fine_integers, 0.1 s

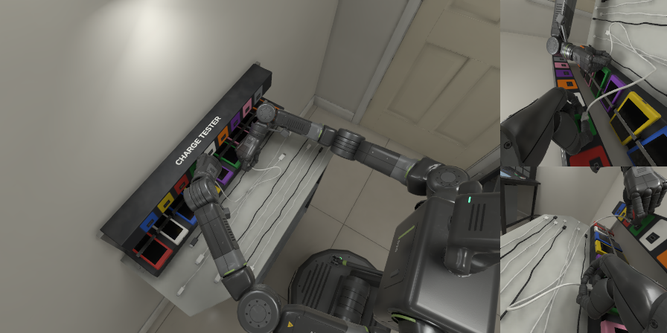R 599 -158 49, -12 23 -97, 27 94 19, 0, tips 18 39 106, 19 52 109, 6 45 63, -10 43 56, -22 42 51. L 702 -10 187, 66 -9 -75, 15 99 2, 5, tips 19 -33 106, 18 -60 108, 6 -46 62, -10 -43 56, -22 -42 51. Base. Camera 347 313 1049, 22 -42 -88, -89 -45 -1
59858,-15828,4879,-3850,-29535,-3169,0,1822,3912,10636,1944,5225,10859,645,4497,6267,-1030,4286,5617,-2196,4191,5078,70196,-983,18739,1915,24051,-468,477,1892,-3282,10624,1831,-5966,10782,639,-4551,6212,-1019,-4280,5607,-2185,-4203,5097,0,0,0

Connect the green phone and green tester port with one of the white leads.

60171,-15876,5049,-3845,-29610,-3199,0,2021,5612,9536,2244,3625,9659,642,4516,6314,-1066,4238,5590,-2158,4189,5069,70409,-939,18612,1913,24053,-459,0,1792,-4082,10224,1931,-5166,10382,639,-4451,6312,-1033,-4309,5595,-2116,-4121,5147,19,0,0
